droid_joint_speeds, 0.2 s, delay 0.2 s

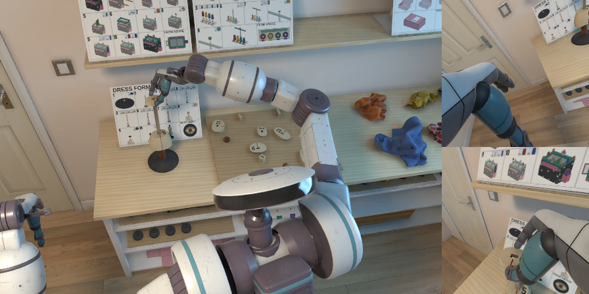R joints 126 28 -81 85 78 -55 70, 880 95 1197, -2 56 -83, 100 7 2, 26, tips 21 25 153, 22 88 155, 9 55 79. L joints 27 60 46 120 72 -103 7, 503 597 1106, 0 0 -100, -100 0 0, 119, tips 22 14 152, 30 -130 154, 6 -130 154. Torso joints 409. Base. Camera -305 301 2150, 63 -27 -73, -38 -92 1

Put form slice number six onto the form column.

[-0.10, 0.04, -0.10, 0.06, -0.10, 0.14, 0.07, 0.91, 0.000, 0.000, 0.000, 0.000, 0.000, 0.000, 0.000, 0.000, 0.000, -0.02, -0.02, -0.01, 0.00, -0.02, 0.01, -0.01, 0.00, 0.000, 0.000, 0.000, 0.000, 0.000, 0.000, 0.000, 0.000, 0.000, 0.010, 0.000, 0.000, 0.00]
